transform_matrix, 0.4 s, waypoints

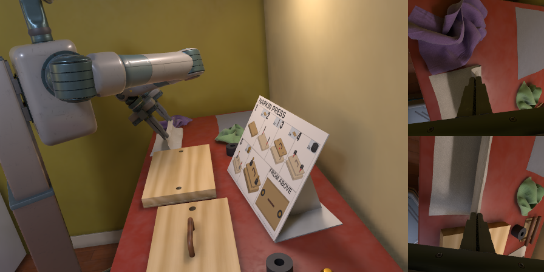R 432 99 80, 43 -26 -86, 75 -44 50, 2. L 554 304 79, 44 -26 -86, 74 -43 51, 2. Base. Camera -79 -1125 565, 47 81 -36, 83 -54 -14
right matrix: 0.507 0.746 0.432 0.432 0.862 -0.435 -0.261 0.099 -0.006 0.505 -0.863 0.080; gripper: 0.002
left matrix: 0.508 0.741 0.439 0.554 0.861 -0.434 -0.264 0.304 -0.005 0.512 -0.859 0.079; gripper: 0.002
base: 0.000 0.000 0.000

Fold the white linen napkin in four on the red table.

right matrix: 0.508 0.723 0.469 0.422 0.861 -0.423 -0.281 0.105 -0.004 0.546 -0.837 0.069; gripper: 0.000
left matrix: 0.508 0.724 0.467 0.545 0.861 -0.424 -0.280 0.310 -0.005 0.544 -0.839 0.069; gripper: 0.000
